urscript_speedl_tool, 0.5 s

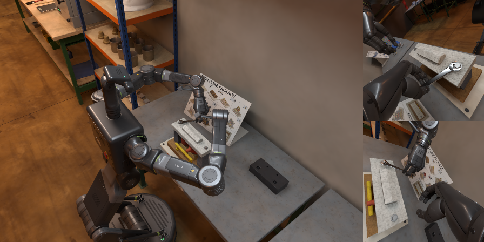R 171 1050 1032, 0 100 1, 19 -1 98, 24, tips 15 27 125, 24 66 125, 6 66 125, -10 40 66, -21 39 59. L 90 1132 1201, 0 100 -3, -19 3 98, 8, tips 15 -34 125, 24 -57 125, 6 -56 125, -10 -43 56, -22 -42 51. Base. Camera 2185, 0 69 72, 100 0 0

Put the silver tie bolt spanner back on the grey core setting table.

speedl(in_tool([-0.001, 0.000, 0.000, 0.00, 0.00, 0.00]), a=5) # right
rq_move(193) # right
set_thumb([0.000, 0.000, 0.000]) # right
set_index([0.000, 0.000, 0.000]) # right
set_middle([0.000, 0.000, 0.000]) # right
set_ring([0.000, 0.000, 0.000]) # right
set_little([0.000, 0.000, 0.000]) # right
speedl(in_tool([-0.043, -0.012, -0.028, 0.00, 0.00, 0.00]), a=5) # left
rq_move(255) # left
set_thumb([0.000, 0.000, 0.000]) # left
set_index([0.000, 0.000, 0.000]) # left
set_middle([0.000, 0.000, 0.000]) # left
set_ring([0.000, 0.000, 0.000]) # left
set_little([0.000, 0.000, 0.000]) # left
set_base([0.000, 0.000, 0.000])
